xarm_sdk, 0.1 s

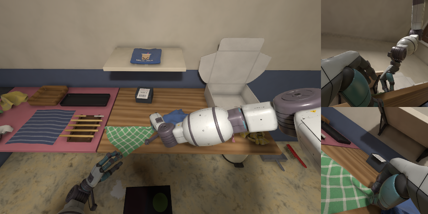R 724 35 817, 37 10 -93, 89 26 38, 0, tips 20 49 154, 30 65 155, 6 61 155. L 528 219 778, 67 -74 -12, -7 10 -99, 51, tips 22 -22 153, 30 -94 154, 6 -93 154. Base. Head 0 43. Camera 165 0 1504, 73 0 -68, 0 -100 0
right.set_servo_cartesian([723.6, 35.3, 816.9, 157.8, 0.4, 106.1])
right.set_gripper_position(0)
right.move_thumb(20.4, 49.2, 153.8)
right.move_index(30.4, 64.7, 155.3)
right.move_middle(6.0, 60.6, 154.7)
left.set_servo_cartesian([527.9, 219.4, 778.4, -97.1, 0.9, -137.9])
left.set_gripper_position(364)
left.move_thumb(21.6, -22.4, 153.1)
left.move_index(30.2, -94.2, 154.5)
left.move_middle(5.8, -93.4, 154.0)
base.move(0.0, 0.0, 0.0)
head.move(0.0, 43.1)

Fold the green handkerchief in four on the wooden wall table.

right.set_servo_cartesian([723.7, 35.5, 817.0, 157.8, 0.3, 106.1])
right.move_thumb(22.9, 66.5, 147.5)
right.move_index(29.3, 52.9, 150.7)
right.move_middle(6.1, 56.4, 152.3)
left.set_servo_cartesian([543.6, 205.4, 783.2, -97.2, 0.8, -137.8])
left.set_gripper_position(326)
left.move_thumb(21.6, -23.4, 153.1)
left.move_index(29.7, -91.7, 154.4)
left.move_middle(5.8, -91.0, 154.0)
base.move(-0.2, 0.0, 0.0)
head.move(-0.2, 43.1)
